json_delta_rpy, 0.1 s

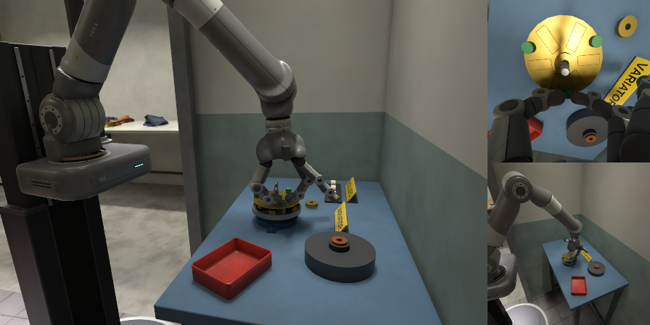R 574 137 72, 6 3 -100, 85 52 7, 7, tips 0 -18 157, 30 116 164, 0 13 159, -30 116 165. Base. Camera 781 -529 361, -41 87 -26, 91 41 -4

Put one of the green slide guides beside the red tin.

{"arm": {"position": {"x": -0.1, "y": -0.1, "z": 2.9}, "grip": 0.00, "thumb": {"thumb_x": 0.0, "thumb_y": 1.5, "thumb_z": -0.3}, "index": {"index_x": 0.0, "index_y": -2.4, "index_z": 1.2}, "middle": {"middle_x": 0.0, "middle_y": -1.5, "middle_z": -1.1}, "ring": {"ring_x": 0.0, "ring_y": -2.7, "ring_z": 1.6}}}
